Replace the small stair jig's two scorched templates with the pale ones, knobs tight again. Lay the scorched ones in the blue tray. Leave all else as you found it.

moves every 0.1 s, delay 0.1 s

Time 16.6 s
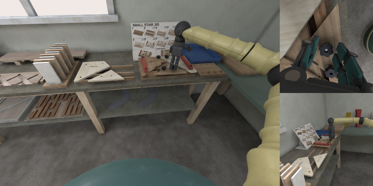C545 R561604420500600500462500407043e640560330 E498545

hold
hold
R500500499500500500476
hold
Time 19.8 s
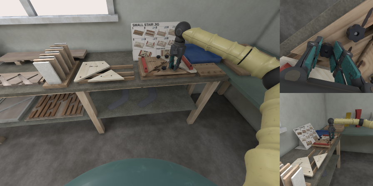C545 R561605420500600500421500562028e640567331 E498545

R500499499500449499500e499503501
R500499499499449499516
R499499500499464499500
R499499500500484500500
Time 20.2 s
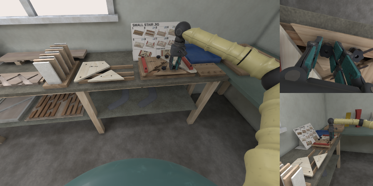C545 R561604420500600500400500492034e640567331 E498545

hold
R500500499
hold
hold
R500500500500521499500
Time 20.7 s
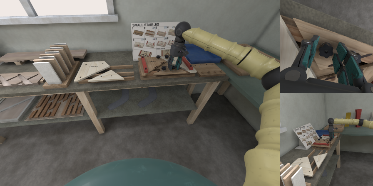C545 R561604420499600500401499485044e640567331 E498545

R500500500500543499500e500500500
R499499500500551500500
R499500500500551500500
R500500500501551500500
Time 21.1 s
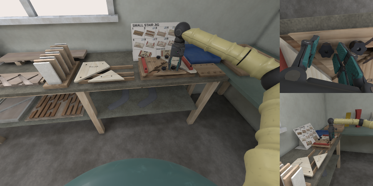C545 R561605420500600500406500535044e640567331 E498545

R500499499501551500500e501500499
R500499499500552500500
R499500500500552500500
R499499500500551500500e500500500
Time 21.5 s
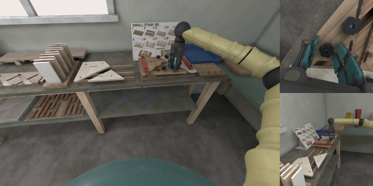C545 R561604420500600500457500591044e640566331 E498545

R499499499500551500500
R500500500500551500500
R500500500501551500500
R499499500501551500500e501499499
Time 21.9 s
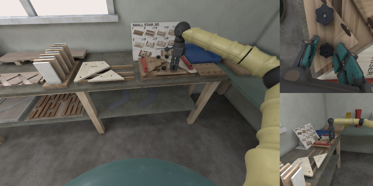C545 R561604420500600500533500595044e640565331 E498545

R499499500500551500500
R500500500500552500500
R500499500500552500500e500500500
R500499499500551500500
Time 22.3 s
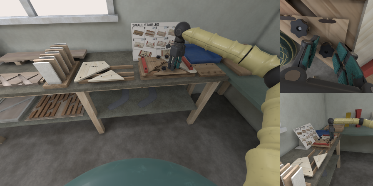C545 R561605420500600500590500545044e640564330 E498545

R499501500500551500500
R499499500501551500500
R499499499500551499500e500497499
R500500499500551500500
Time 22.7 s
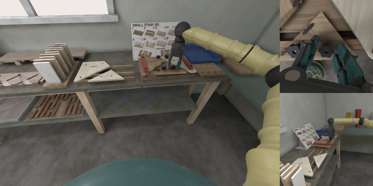C545 R561604420500600500595500469044e640562330 E498545

R500500500500551500500e500499500
R500498500500552500500
R499499500500552500500
R499500500501550500476e500499500
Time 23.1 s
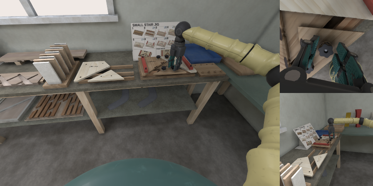C545 R561604420500600500547500411044e640561330 E498545

R500500500500534500500
R500500500
R499499500500486499500
R499499500500462500500
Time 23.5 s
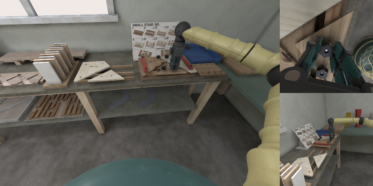C545 R561604420500600500499500400030e640561330 E498545

R499499500500451500500e500503500
R500499500500448500500
R500499500500448500500e501506500
R499499500500449500500
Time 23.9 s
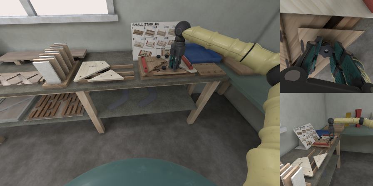C545 R561603420500600500560500420029e640561330 E498545

R499499499500449500500
R499499499500448500500
R499499499500448500500e500505501
R499499500499449500500
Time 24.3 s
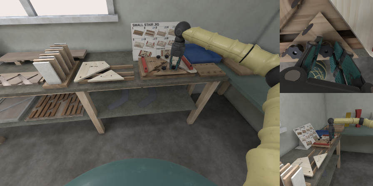C545 R561604420500600500599500485029e640562330 E498545

R500499500499449500500
R500499500500448500500e500503500
R500499500500448500500
R499499500499449500500
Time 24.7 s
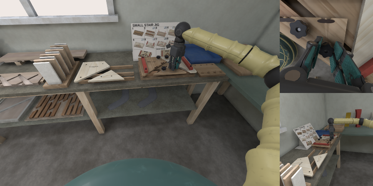C545 R561604420500600500581500558029e640564330 E498545

R499499500499449500500e499501501
R499499500500448500500
R500499499500448500500e499505502
R500499499499448500500
